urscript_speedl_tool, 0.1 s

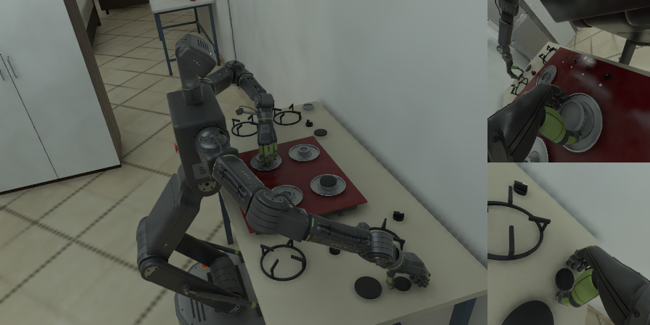R 347 965 751, 0 100 0, 95 0 31, 58, tips 15 10 125, 21 84 126, 4 83 126, -13 84 122, -28 85 109. L -17 901 1363, 0 100 0, 3 0 100, 67, tips 14 -7 125, 20 -89 125, 4 -89 126, -13 -83 122, -27 -85 109. Base. Camera 983, -6 56 83, 99 11 0

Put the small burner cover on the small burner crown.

speedl(in_tool([-0.001, 0.000, 0.020, 0.00, 0.00, 0.00]), a=5) # right
rq_move(132) # right
set_thumb([0.000, 0.055, 0.000]) # right
set_index([0.000, -0.054, 0.000]) # right
set_middle([0.000, -0.059, 0.000]) # right
set_ring([0.000, -0.060, 0.000]) # right
set_little([0.000, -0.060, 0.000]) # right
speedl(in_tool([0.002, 0.000, 0.011, 0.03, -0.01, 0.00]), a=5) # left
rq_move(117) # left
set_thumb([0.000, 0.000, 0.000]) # left
set_index([0.000, 0.000, 0.000]) # left
set_middle([0.009, -0.001, 0.002]) # left
set_ring([0.000, 0.000, 0.000]) # left
set_little([0.000, 0.000, 0.000]) # left
set_base([0.000, 0.000, 0.00])
